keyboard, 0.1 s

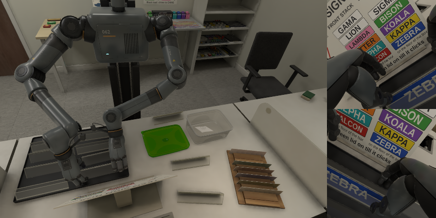R -311 778 390, 11 94 32, 29 28 -91, 42, tips 17 18 124, 26 76 125, 6 76 125, -13 40 66. L -162 743 421, 2 100 -6, -32 6 95, 40, tips 17 -19 124, 26 -75 125, 6 -75 125, -15 -75 121. Base. Camera 814, 5 68 73, 100 -7 0

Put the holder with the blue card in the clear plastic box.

L> z8 thumb 1 2 1
